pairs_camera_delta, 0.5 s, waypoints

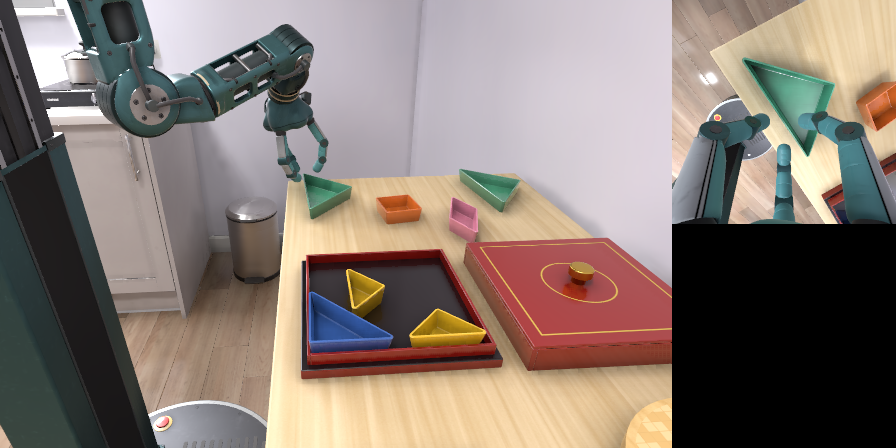R -69 -114 888, 22 85 47, 60 26 -76, 40, tips 0 -28 152, 24 14 153, -25 14 153. Base. Camera 1239, -1 -89 -46

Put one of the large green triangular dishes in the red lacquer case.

position x=+0 y=+22 z=+10 rotation rx=+0.1 ry=+0.0 rz=+0.1 grip=-13 thumb thumb_x=+0 thumb_y=+7 thumb_z=+0 index index_x=-7 index_y=-4 index_z=+0 middle middle_x=+6 middle_y=-4 middle_z=+0 | base forward=+0 left=+0 turn_left=+0.0
